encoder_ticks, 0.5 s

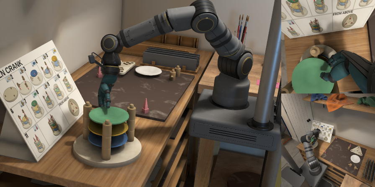R joints -58 40 -41 88 52 66 53, 435 320 988, -42 73 -54, 41 -38 -83, 21, tips 13 22 104, 18 56 105, 4 56 105. Torso joints 588. Base. Camera -5 1542 1589, 24 -89 -39, -96 -28 6
1387,2505,1579,3053,2645,2797,2651,21,13,22,104,18,56,105,4,56,105,588,0,0,2048

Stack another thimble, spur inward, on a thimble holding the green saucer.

1427,2503,1574,3041,2636,2823,2623,22,13,23,104,17,56,105,4,56,105,588,0,0,2048
